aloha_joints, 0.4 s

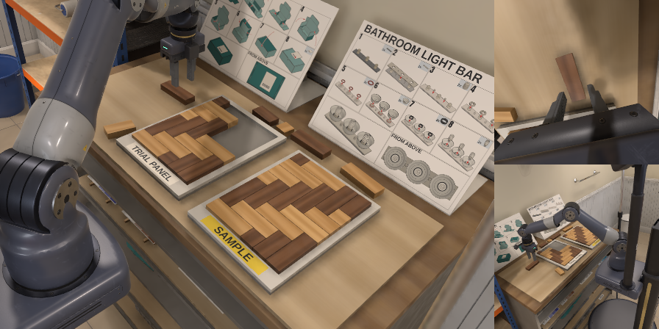R joints -30 59 47 0 75 -63, 589 303 71, -1 0 -100, 100 3 -1, 43. Torso joints 526. Base. Camera -104 -591 741, 56 51 -65, 72 -69 8
[-0.516, 1.025, 0.824, 0.006, 1.302, -1.091, 0.39, 0.526, 0.000, 0.000, 0.000]

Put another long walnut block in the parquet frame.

[-0.549, 1.028, 0.832, 0.003, 1.276, -1.063, 0.39, 0.526, 0.000, 0.000, 0.000]
